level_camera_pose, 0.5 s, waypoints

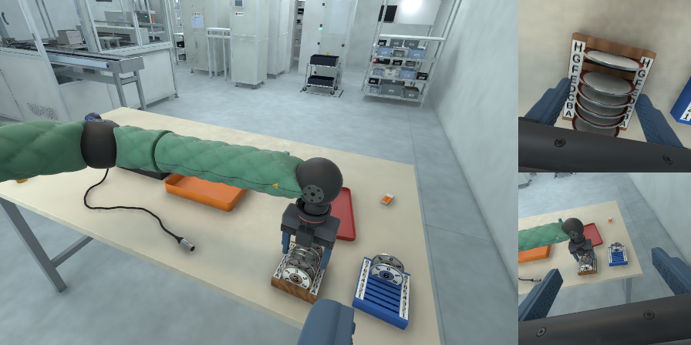R 71 66 1, 41 42 81, 91 -7 -42, 110. L 115 475 394, 1 100 2, 90 0 -45, 79. Camera 1333, 1 54 84, 100 -2 0
R518517250541542581591493458110 L529619349501600502590500455079

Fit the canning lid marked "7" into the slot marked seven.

R518517250541542581591492458110 L529623348501600503590500456079
